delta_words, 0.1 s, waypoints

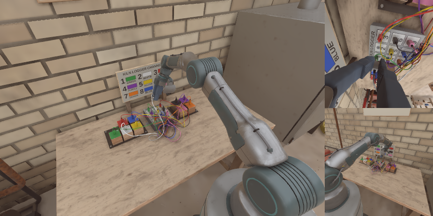R -62 605 827, -35 92 -18, 38 -3 -92, 12. Base. Camera 760, -2 64 77, 100 3 0

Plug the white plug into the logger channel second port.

R left 10 away 10 cw 9 close 12 B501499500
